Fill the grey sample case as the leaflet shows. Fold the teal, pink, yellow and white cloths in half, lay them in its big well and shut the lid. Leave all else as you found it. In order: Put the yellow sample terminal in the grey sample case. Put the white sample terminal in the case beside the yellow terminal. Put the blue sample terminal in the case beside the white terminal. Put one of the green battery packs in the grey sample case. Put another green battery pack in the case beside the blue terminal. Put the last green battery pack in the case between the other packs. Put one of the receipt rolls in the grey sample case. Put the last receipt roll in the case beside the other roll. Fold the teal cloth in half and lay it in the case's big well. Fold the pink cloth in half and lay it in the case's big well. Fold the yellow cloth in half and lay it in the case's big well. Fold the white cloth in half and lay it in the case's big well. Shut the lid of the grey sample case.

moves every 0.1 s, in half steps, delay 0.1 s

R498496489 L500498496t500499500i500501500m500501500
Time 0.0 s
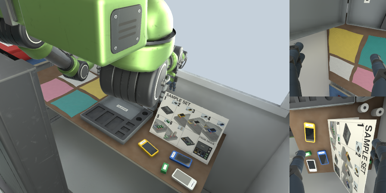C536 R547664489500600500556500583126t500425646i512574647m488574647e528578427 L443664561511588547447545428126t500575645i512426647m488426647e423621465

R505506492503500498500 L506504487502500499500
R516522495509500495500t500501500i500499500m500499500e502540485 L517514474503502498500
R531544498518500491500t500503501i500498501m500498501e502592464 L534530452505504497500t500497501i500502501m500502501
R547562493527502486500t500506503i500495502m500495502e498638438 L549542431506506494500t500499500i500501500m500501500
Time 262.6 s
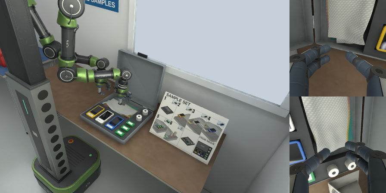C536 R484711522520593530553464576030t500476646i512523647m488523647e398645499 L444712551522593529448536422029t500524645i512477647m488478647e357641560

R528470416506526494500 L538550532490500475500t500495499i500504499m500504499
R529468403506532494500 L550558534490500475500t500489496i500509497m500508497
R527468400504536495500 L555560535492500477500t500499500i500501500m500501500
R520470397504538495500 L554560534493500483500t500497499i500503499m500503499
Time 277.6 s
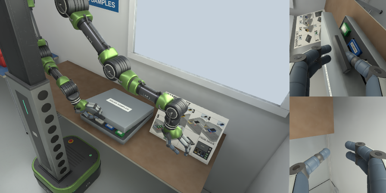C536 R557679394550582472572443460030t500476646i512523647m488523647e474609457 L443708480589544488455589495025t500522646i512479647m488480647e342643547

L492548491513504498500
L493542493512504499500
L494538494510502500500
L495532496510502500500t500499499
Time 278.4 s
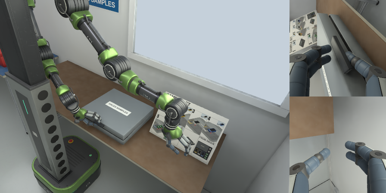C536 R557679394550582472572443460030t500476646i512523647m488523647e474609457 L442722478589545491456589508025t500522645i512479647m488480647e349639538

L497514499506500501500
L497512499
L497510499503500501500t500500501
L498506501502500499500t500501501
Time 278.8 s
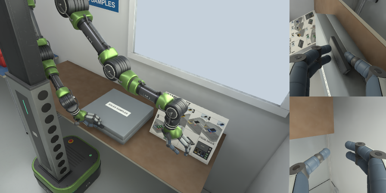C536 R557679394550582472572443460030t500476646i512523647m488523647e474609457 L441725477589545492456589511024t500521645i512479647m488480647e351638535

Lt500501500
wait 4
Lm500500499
L499500503
hold
hold
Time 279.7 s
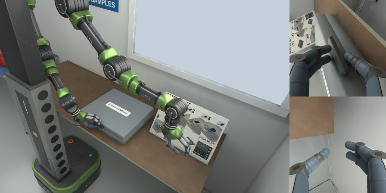C536 R557679394550582472572443460030t500476646i512523647m488523647e474609457 L442726477589545492456589511025t500522645i512479647m488479646e352637534

hold
L494498502500504500500t500503500i500497500m500497501
L491496501500506500500t500505500i500495500m500495501
L486496500500510500500t500506500i500495500m500494500
L478498500500512500500t500504500m500496500
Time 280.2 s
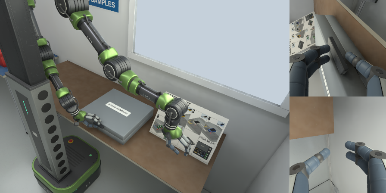C536 R557679394550582472572443460030t500476646i512523647m488523647e474609457 L441726477589545490457589512032t500525645i512476647m488476647e351638535

L469496497500516500500t500504500i500496500m500496500
L462496497500520500500t500504500i500496500m500496500
L456494503499522498500i500496500
L453494512500524500500t500503500i500496500m500496500
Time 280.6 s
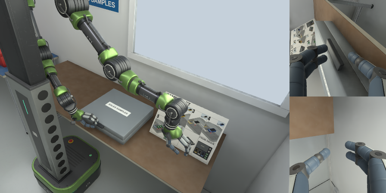C536 R557679394550582472572443460030t500476646i512523647m488523647e474609457 L436725477587545482458589517042t500530645i512472647m488471647e346641540

L451486524501522502500t500503500i500496500m500496500
L454476531502520503500t500504500i500496500m500496500
L453464537503518505500t500504500i500496500m500496500
L450458541504516507500t500504500i500496500
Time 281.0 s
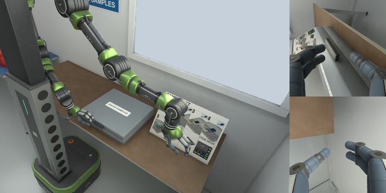C536 R557679394550582472572443460030t500476646i512523647m488523647e474609457 L428723480584546471459588523050t500534645i512467647m488467647e337645550

L450454541506512508500t500503500m500497500
L450454541506508508500t500503500i500497500m500497500
L453456541506504508500m500497500
L454458543504502507500t500503500i500497500m500497500
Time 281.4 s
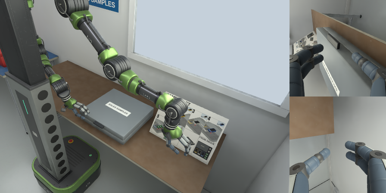C536 R557679394550582472572443460030t500476646i512523647m488523647e475609457 L419715487579552467456585529057t500538645i512464647m488464647e328647561

L458460545504502507500
L460460548504502507500t500503500i500497500m500497500
L463460552504502507500
L464460553504502507500t500503500i500497500m500497500
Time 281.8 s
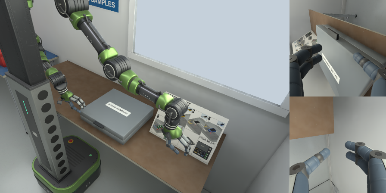C536 R557679394550582472572443460030t500476646i512523647m488523647e475609457 L412708495576556467453582532063t500540645i512461647m488461647e321647569

L466460557504500507500t500502500
L467458558504500507500t500502500i500498500m500498500
L469458562504500507500
L470458563504500507500t500502500i500498500m500498500
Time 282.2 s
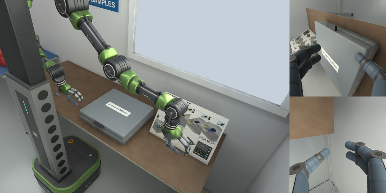C536 R557679394550582472572443460030t500476646i512523647m488523647e475609457 L406701505573560468449579534067t500543645i512459647m488459647e313646576

L472460565504502507500
L474460568504500507500i500498500m500498500
L475460570504500507500t500501500
L478460571504500507500
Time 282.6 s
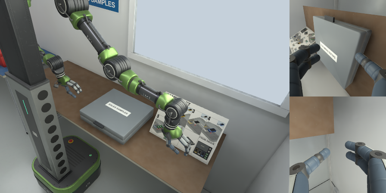C536 R557679394550582472572443460030t500476646i512523647m488523647e475609456 L401694516570564469446576536070t500544645i512457647m488457647e305644581

L479462565506500506500
L483468557505500504500
L487474545505500504500
L491482533
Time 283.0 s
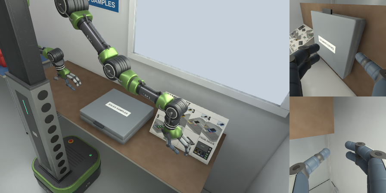C536 R557679394550582472572443460030t500476646i512523647m488523647e475609456 L398688527568568471444573539071t500545645i512457647m488457647e298641582

L496488519
L497496509
hold
hold
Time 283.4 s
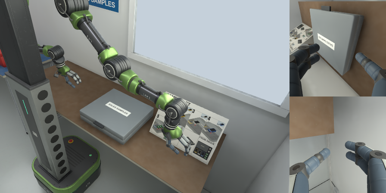C536 R557679394550582472572443460030t500476646i512523647m488523647e475609456 L398686530567569471443572540071t500545645i512457647m488457647e295641582

hold
hold
hold
hold
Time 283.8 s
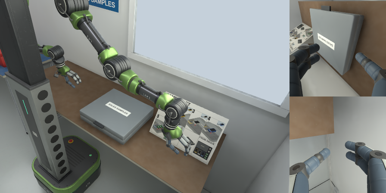C536 R557679394550582472572443460030t500476646i512523647m488523647e475609456 L397686530567569471443572539071t500545645i512457647m488457647e295641582

hold
hold
hold
hold
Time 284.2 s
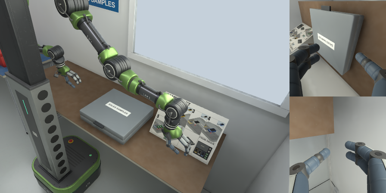C536 R557679394550582472572443460030t500476646i512523647m488523647e475609456 L397686530567569471443572539071t500545645i512457647m488457647e295641582

done
